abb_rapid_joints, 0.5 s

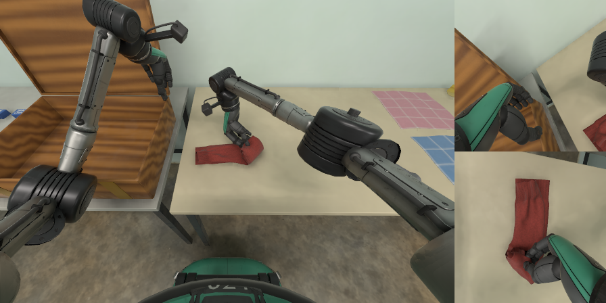R joints 78 -2 -75 41 60 -104 -18, 519 -69 838, -43 -72 -55, 28 47 -84, 0, tips 19 46 122, 22 61 127, 6 56 126, -13 50 122, -27 52 109. L joints 53 21 -22 102 21 -103 27, 585 182 1005, 0 1 -100, -100 -6 0, 51, tips 15 -14 124, 21 -79 125, 4 -80 125, -12 -80 121, -27 -82 109. Torso joints 242. Base. Head 0 45. Camera 135 0 1286, 61 0 -79, 0 -100 0
T_ROB_R: MoveAbsJ [78.3,-2.0,-75.5,40.8,60.5,-104.1,-18.3], vmax, fine, tool0;
T_ROB_R: g_MoveTo 0.0;
T_ROB_R: Set_thumb [19.1,45.9,121.5];
T_ROB_R: Set_index [22.4,61.4,126.7];
T_ROB_R: Set_middle [6.0,56.0,125.7];
T_ROB_R: Set_ring [-12.6,50.2,122.0];
T_ROB_R: Set_little [-27.4,51.6,109.2];
T_ROB_L: MoveAbsJ [53.2,21.2,-21.7,102.2,21.3,-103.1,27.2], vmax, fine, tool0;
T_ROB_L: g_MoveTo 50.6;
T_ROB_L: Set_thumb [15.4,-13.9,124.3];
T_ROB_L: Set_index [21.0,-79.3,125.1];
T_ROB_L: Set_middle [3.9,-79.9,125.3];
T_ROB_L: Set_ring [-12.5,-79.8,121.4];
T_ROB_L: Set_little [-27.3,-81.8,109.4];
Set_torso [241.9];
Set_base [0.0,0.0,0.0];
Set_head [0.1,45.0];

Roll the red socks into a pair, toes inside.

T_ROB_R: MoveAbsJ [80.6,-17.7,-78.4,14.0,58.1,-98.6,-30.9], vmax, fine, tool0;
T_ROB_R: Set_thumb [21.5,79.8,99.5];
T_ROB_R: Set_index [19.5,32.7,113.0];
T_ROB_R: Set_middle [4.3,42.8,118.6];
T_ROB_R: Set_little [-27.3,52.0,109.2];
T_ROB_L: MoveAbsJ [53.1,21.3,-21.7,102.2,21.4,-103.1,27.2], vmax, fine, tool0;
T_ROB_L: Set_thumb [15.2,-13.5,124.4];
T_ROB_L: Set_index [21.1,-79.8,125.4];
T_ROB_L: Set_middle [4.0,-80.6,124.9];
T_ROB_L: Set_little [-27.2,-82.0,109.3];
Set_base [0.1,0.1,0.0];
